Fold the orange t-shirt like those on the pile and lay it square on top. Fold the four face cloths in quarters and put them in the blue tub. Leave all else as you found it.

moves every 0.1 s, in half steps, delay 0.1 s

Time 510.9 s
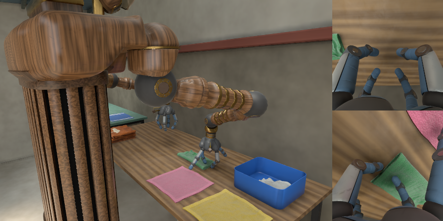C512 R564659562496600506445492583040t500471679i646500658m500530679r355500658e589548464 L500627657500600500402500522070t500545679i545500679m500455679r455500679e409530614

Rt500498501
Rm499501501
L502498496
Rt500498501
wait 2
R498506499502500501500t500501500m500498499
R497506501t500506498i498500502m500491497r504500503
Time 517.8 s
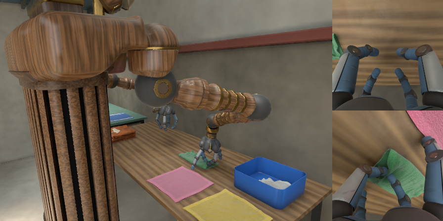C512 R562658564490599514446483583001t500488675i616500677m500508673r384500677e591550460 L500627657500600500402500522070t500545679i545500679m500455679r455500679e409530614

R501498498495500497500t500491503i528500482m500512505r477500486
R502498496495500497500i523500484m500513506r480500487
R500498496495500496500t500489503i512500491m500515505r486500489
R500500496495500496500t500496501i505500495m500507502r491500492
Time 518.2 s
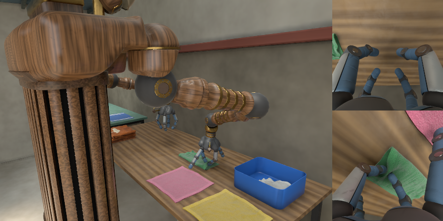C512 R562658564493599511446487583017t500481678i641500662m500517677r363500665e590549463 L500627657500600500402500522070t500545679i545500679m500455679r455500679e409530614

R499500497495500497500t500494500i504500496m500507500
R502498496495500497500t500499500i503500497m500501500
R500498496495500497500t500494500m500506500
R500500496494500495500t500498500m500502500
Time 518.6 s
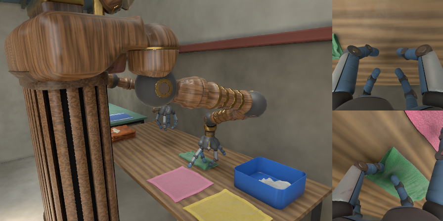C512 R562657564495600507446492584032t500474679i646500658m500526679r355500658e589548465 L500627657500600500402500522070t500545679i545500679m500455679r455500679e409530614

R499500497494500495500t500494500m500507500e490488520
R501498498495502497500t500499500m500502500
R502496496495500497500t500494500m500507500
R500496496495500496500t500495500
